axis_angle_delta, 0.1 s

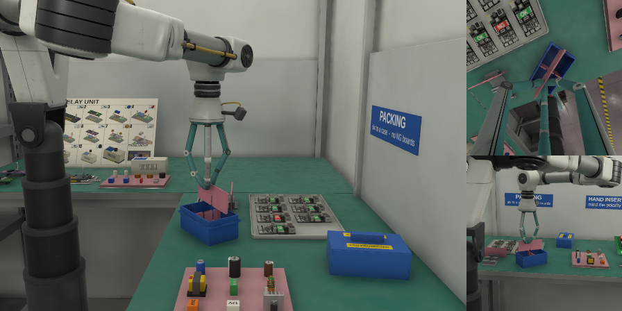R 449 -144 911, -2 1 -100, -81 -59 1, 0, tips 0 -7 200, 5 3 199, -5 3 199. Camera 522 -1037 1162, -1 98 -20, 100 1 0

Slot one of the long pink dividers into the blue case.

position: 0.1 0.0 -0.7; rotation: 0.04 -0.99 -0.13 0.1; gripper: 0.3; thumb: 0.0 1.4 -0.5; index: -0.9 -1.1 -0.5; middle: 0.8 -1.1 -0.5
